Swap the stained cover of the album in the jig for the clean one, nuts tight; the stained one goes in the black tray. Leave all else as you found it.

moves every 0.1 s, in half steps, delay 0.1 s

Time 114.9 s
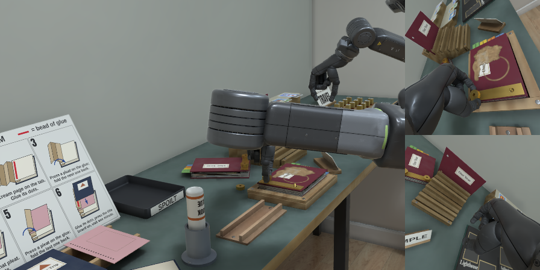C515 R591576616500600500419500558020t515522624i515571625m506543574r490540566l478539560e683557614 L536609538500600500485500401008t517470624i516437625m507456565r491459558l479459553e512544441

L502498498500432500500t500491498i500509498m500499498r499499498e501494512
L502498498500430500500t500490497i501511497l500499499
L500496498500422500500t500487496i502514496r499499499
L500498500500410500500t500489497i502513496r500499500
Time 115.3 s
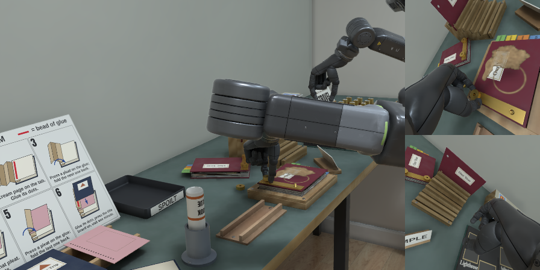C515 R591576616500600500419500558020t515522624i515571625m506543574r490540566l478539560e683557614 L536609538500600500538499408009t517469624i515436626m507455563r490458556l478458551e512543445

L500498500500402500500t500490497i502512496e508486586
L502498498500394500500
L500496498500390500500e522488607
L500496498500386500500t500486496i502514496
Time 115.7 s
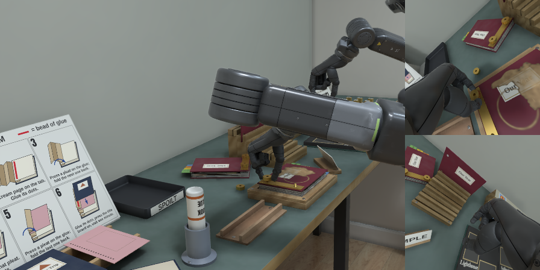C515 R591576616500600500419500558020t515522624i515571625m506543574r490540566l478539560e683557615 L536609539501600501592500460009t517470624i515437625m507455563r490457556l478458551e515540465

L502498498498390500500t500483495i503516495e536492602
L502500498498390500500t500482494i503517494e547472595
L502496498498398500500t501483495e544474575
L502496496498416500500t501484495i502516494e536482555
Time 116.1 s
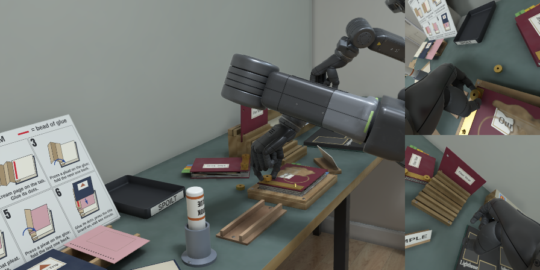C515 R591576616500600500419500558020t515522624i515571625m506543574r490540566l478539560e683557615 L536608539500600501592500538009t516470624i516437625m507455563r490457556l478458551e523537483

L502498496498438498500i502516495e529478536
L502496498500462498500e522478524
L500494498500480500500e515482511
L500494496500492500500
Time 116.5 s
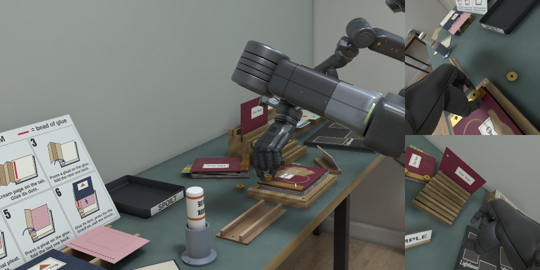C515 R591576616500600500419500558020t515522624i515571625m506543574r490540566l478539560e683557615 L536608539500600500575500566009t516470624i515437625m507455563r490457556l478458551e528532488

L502496498500498500500
Lt500485496i503515495
L500498498t500486496
hold
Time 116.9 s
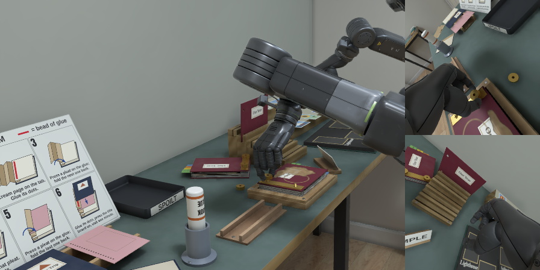C515 R591576616500600500419500558020t515522624i515571625m506543574r490540566l478539560e683556614 L536608539500600500574500567009t516470624i516437625m507455563r490457556l478458551e528532488

Li501514495
Lt500487496
L500494498t501486496
Lt501485495i503515495
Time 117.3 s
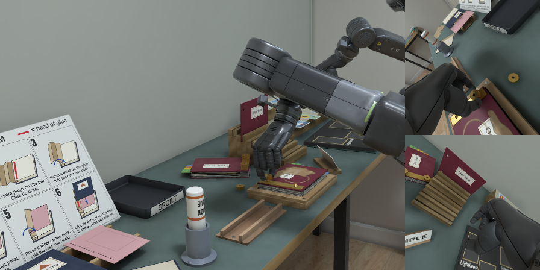C515 R591576616500600500419500558020t515522624i515571625m506543574r490540566l478539560e683556614 L536608539500600500574500567009t516470624i515437625m507455563r490457556l478458551e528532488

L502494498t501483495i503517495
Li503517494
Li502518494
Li502517494
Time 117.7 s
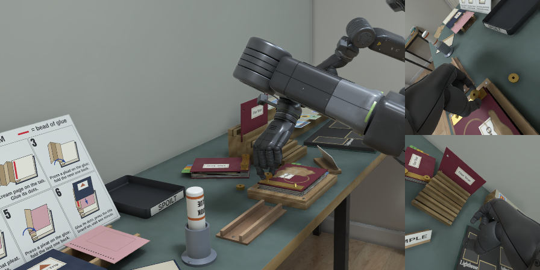C515 R591576616500600500419500558020t515522624i515571625m506543574r490540566l478539560e683556614 L536607539500600500574500567009t516470624i515437625m507455563r490457556l478458551e528532488

Lt501484495i503516495
Lt501485495i503515495
L500490496t500486496
L500476496i502514496
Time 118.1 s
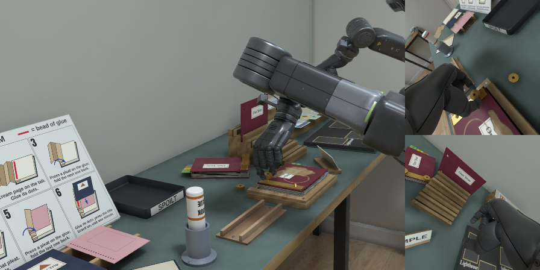C515 R591576616500600500419500558020t515522624i515571625m506543574r490540566l478539560e683556614 L536607539500600500574500567009t516470624i516437625m507455563r490457556l478458551e528531488

L494470478t501485496i502515495
L484478447500498500500
L474490420e481468433
L467500406500498500500t501487496i501514496e484462423
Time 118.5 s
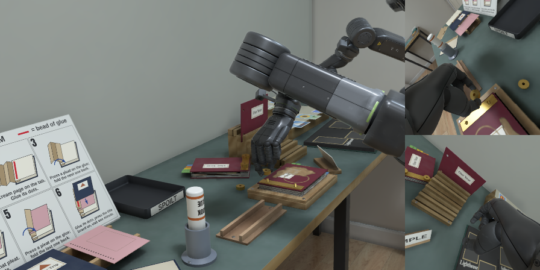C515 R591576616500600500419500558020t515522624i515571625m506543574r490540566l478539560e683557615 L532603529500600500574500568009t515470624i516437625m507455563r490457556l478458551e525527479

L467504402500496500500i501513496e482472417
L469506402t501488496
L471520408500498500500t502489497i502512497
L474540424500498500500
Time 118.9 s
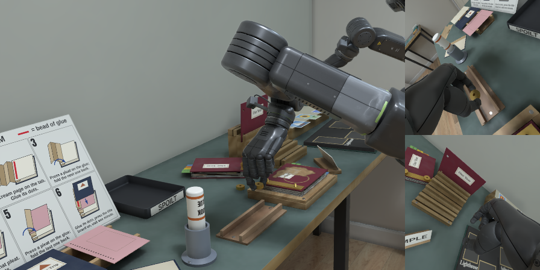C515 R591576616500600500419500558020t515522624i515571625m506543574r490540566l478539560e683557614 L525605508500600501572500569009t516470624i515436625m507455563r490457556l478458551e520524460

L482552449t501488497i502513496
L492552477t500489497i502512496e482542495
L500540494e487536509
L502528500t500490497i501510497e493520511
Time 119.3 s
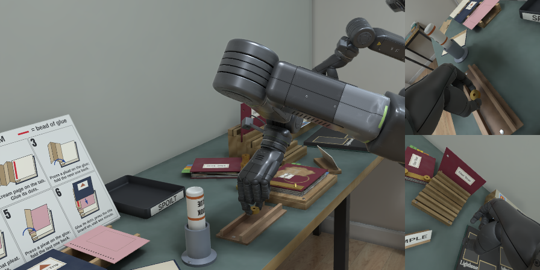C515 R591576616500600500419500558020t515522624i515571625m506543574r490540566l478539560e683557614 L523616502500600500572500569009t516470624i516437625m507455563r490457556l478458551e516531456

L502516500t500488496i501512496
Lt500486496i502514496
hold
Lt501484495i503516495
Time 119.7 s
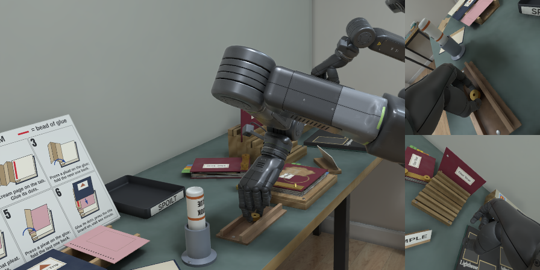C515 R591576616500600500419500558020t515522624i515571625m506543574r490540566l478539560e683557615 L523618502500600500572500569009t516470624i515437625m507455563r490457556l478458551e516533457

hold
Lt501492498i501508498
Lt500501500i499500500
Li499499500
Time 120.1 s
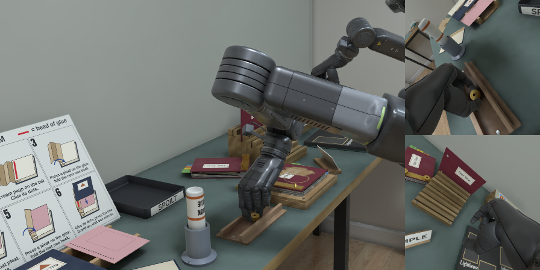C515 R591576616500600500419500558020t515522624i515571625m506543574r490540566l478539560e683557615 L523618502500600500572500569010t516470624i515436626m507455563r490457556l478458551e516533457

Lt500502500i500499500
Lt500502500i500498500
Lt500503500i500498500
Lt500504500i500495500m500502503r500501502l501502502
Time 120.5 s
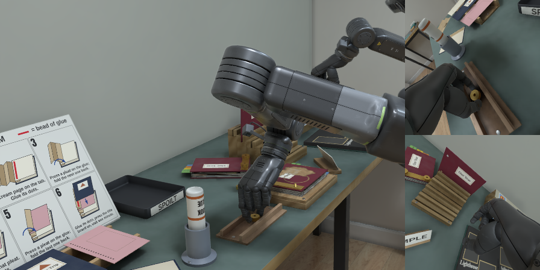C515 R591576616500600500419500558020t515522624i515571625m506543574r490540566l478539560e683557615 L523618502500600500572500569013t516473624i515434626m507455563r490457556l478458551e516533457

Lm500501504r500502506l501502503
Lt499503500m500500506l500502506
Lm500500506
Lm500500506r500500502l500500503
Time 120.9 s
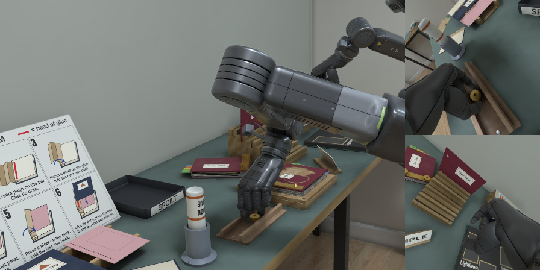C515 R591576616500600500419500558020t515522624i515571625m506543574r490540566l478539560e683557615 L523618502500600500572500569019t515477624i515429626m507456570r490459562l478461557e516533457

L500496496m500501504r500500502l501500502
L500488496m500500502r500500502
L502472498m500500501r500500502l500500502
L504460504500512500500r500500502l500500501
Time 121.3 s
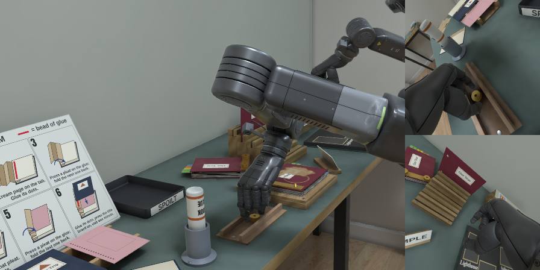C515 R591576616500600500419500558020t515522624i515571625m506543574r490540566l478539560e683557615 L523616502500600500572500569019t515477624i515429626m507457573r490459564l479461559e517531456

L509454511500536500500
L515456519500556500500
L518462523500568500500e510474477
L518470523500570500500e510476473
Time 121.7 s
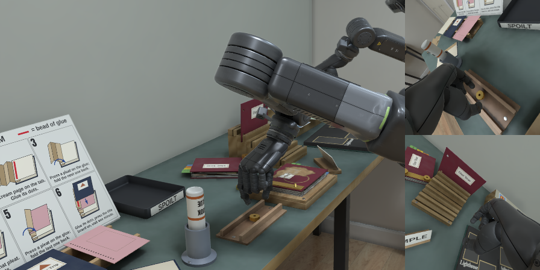C515 R591576616500600500419500558020t515522624i515571625m506543574r490540566l478539560e683557614 L526607506500600500592500538019t515477624i515429626m507457574r490459566l478461559e519525452

L518472523500570500500e508482467
L515476519500560500500
L511482513502546500500
L507490508502526500500
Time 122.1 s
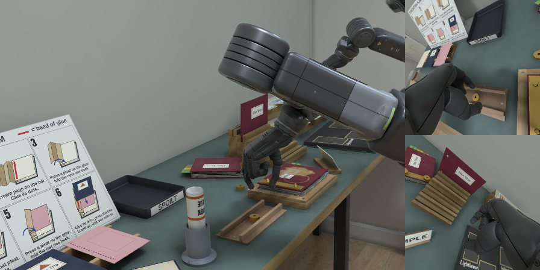C515 R591576616500600500419500558020t515522624i515571625m506543574r490540566l478539560e683557615 L529602511500600500600500494019t515477624i515429626m507457574r490459566l479461559e520523445

L502494502500510500500
hold
hold
hold
Lt500501501i500498500
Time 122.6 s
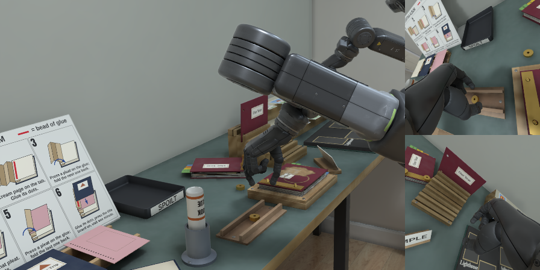C515 R591576616500600500419500558020t515522624i515571625m506543574r490540566l478539560e683557615 L529601511500600500599500490020t515477624i515429626m507457574r490459566l479461559e520523444

Lt500508502i499490501
Lt500520502i499478501
Lt500528499i500473499
Lt500525497i501478497
Li501488497
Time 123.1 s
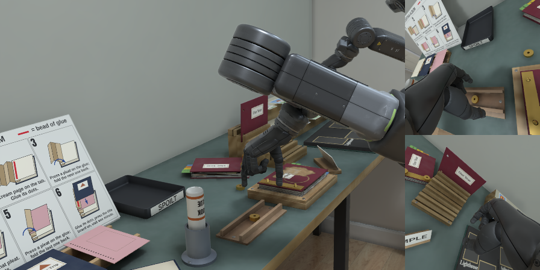C515 R591576616500600500419500558020t515522624i515571625m506543574r490540566l478539560e683557615 L529601511500600500599500490051t515497626i514406627m507457574r490459566l479461559e520523444

hold
hold
hold
L502498502500510500500t500491501i500505501
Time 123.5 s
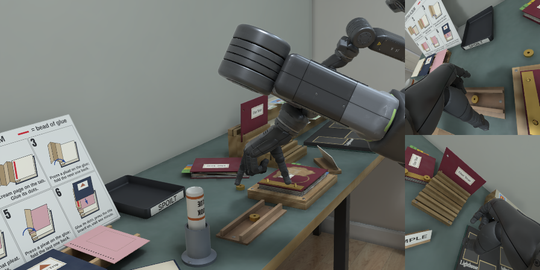C515 R591576616500600500419500558020t515522624i515571625m506543574r490540566l478539560e683557615 L529601511500600500600500490071t515512623i515394624m507457574r490459566l479461559e520523444

L507498508500524500500t500486501i500511502
L511498511502538500500t500488500i500512501
L513500515502548500500t501491496i500513495e498510472
L513498519500554500500t501490489i500511489e498510470
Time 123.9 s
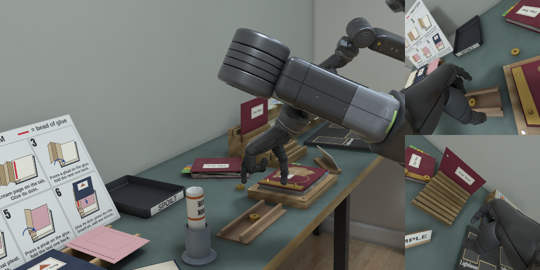C515 R591576616500600500419500558020t515522624i515571625m506543574r490540566l478539560e683557614 L531602514500600500593500464048t515496623i515410624m507457574r490459566l479461559e519525440

L515498519500556500500t501488483i501512483e500510470
L515498519502556500500t500491487i501510488
L515498519502556500500t500491493i501509494
L515498519500556500500i500503500r500500499l500500499
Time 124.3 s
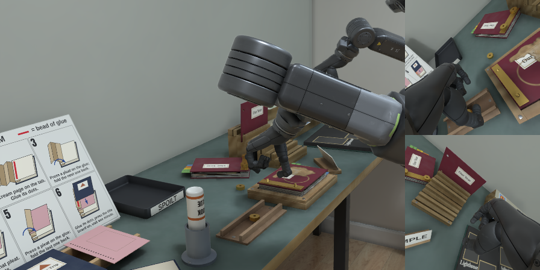C515 R591576616500600500419500558020t515522624i515571625m506543574r490540566l478539560e683557615 L534602519500600500570500429027t516483607i516425608m507457574r490459566l479461559e518528433

L515498519500556500500t500497499i500502500r500500501l501500500e498512478
L513498519502556500500t500497499i501505498r500501500e501508482
L513498519502556500500t501489497i502513495m500500498r500500498l500500498
L515498519500556500500t500499500i500501500m500500501r499500500l500500501
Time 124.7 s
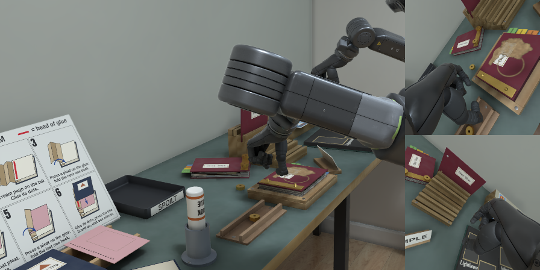C515 R591576616500600500419500558020t515522624i515571625m506543574r490540566l478539560e683557614 L537602524500600500535500406016t516476606i517433606m507457573r490460565l479461559e518530430

L515498519500558500500t500502501i499496502r500500501l500500501
L516498521502558500500
L514498521502556500500
L513500519500556500500
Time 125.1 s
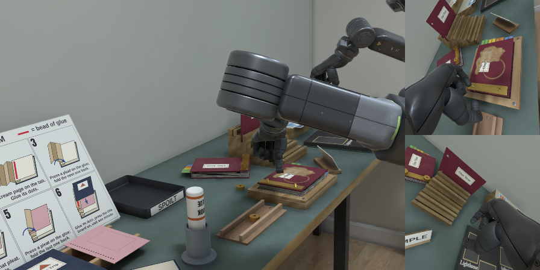C515 R591576616500600500419500558020t515522624i515571625m506543574r490540566l478539560e683557614 L541602529500600500493500400019t516477607i517429608m507457575r490460566l479461560e517532432

L513504517500556500500
L513514515502556500500
L511524509502554500500e484542529
L506528504502544502500e488538525
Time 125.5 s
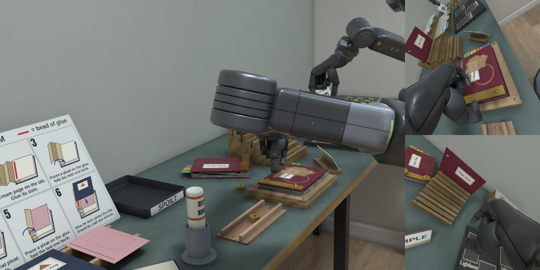C515 R591576616500600500419500558020t515522624i515571625m506543574r490540566l478539560e683557614 L543605532501600500454500411020t516477607i517429608m507457575r490460566l479461560e513541438

L502524502500530502500
L502514498500516500500
hold
hold
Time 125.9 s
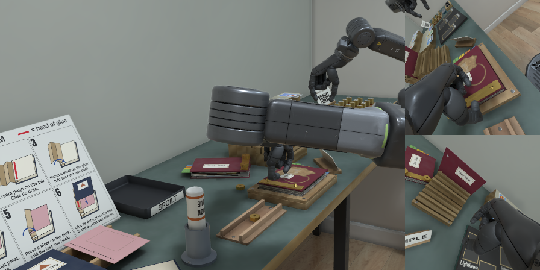C515 R591576616500600500419500558020t515522624i515571625m506543574r490540566l478539560e683557614 L544608533500600500442500419020t516477607i517429608m507457575r490460566l479461560e512545440

L500498498
L500500498
L500504498
L502508498
L502508496
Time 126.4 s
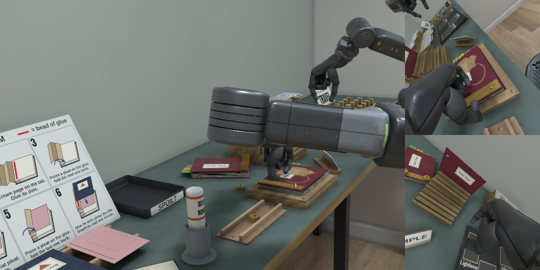C515 R591576616500600500419500558020t515522624i515571625m506543574r490540566l478539560e683557614 L543609533500600500442500419020t516477607i517429608m507457575r490460566l479461560e512545440

L502508496
L502510498
L502510498
L500508498
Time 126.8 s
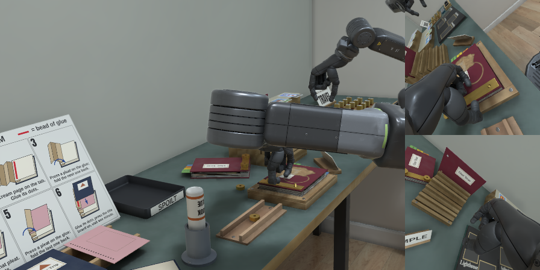C515 R591576616500600500419500558020t515522624i515571625m506543574r490540566l478539560e683557614 L544612533500600500442500419020t516477607i517429608m507457575r490460566l479461560e511547441

L500508498
L500506498
L502504498
hold
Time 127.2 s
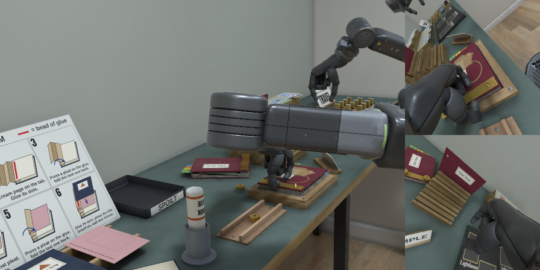C515 R591576616500600500419500558020t515522624i515571625m506543574r490540566l478539560e683557614 L544614533500600500442500419020t516477607i517429608m507457575r490460566l479461560e511548441

L500502498
L500502498
L500502498
L502502496
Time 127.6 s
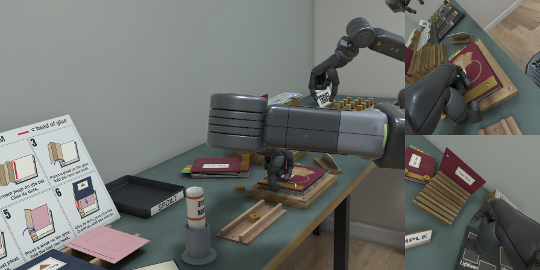C515 R591576616500600500419500558020t515522624i515571625m506543574r490540566l478539560e683557614 L544614533500600500442500419020t516477607i517429608m507457575r490460566l479461560e511548441

L502502496
L500502498
L500502498
L500498498i500499500
hold
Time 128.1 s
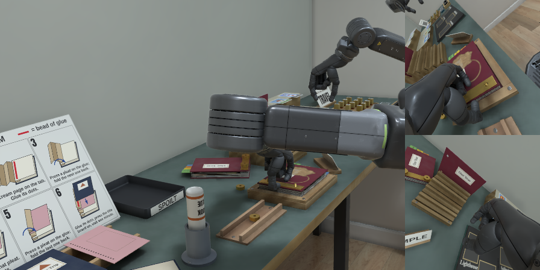C515 R591576616500600500419500558020t515522624i515571625m506543574r490540566l478539560e683557614 L544615533500600500442500419020t516477607i517429607m507457575r490460566l479461560e511548441

hold
Li500499501
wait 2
Lt501495500i500504501
Lt501490500i501510500
Lt500498499i500502499m500500499
Lt500497498i500503498m500500498r500500498l500500498
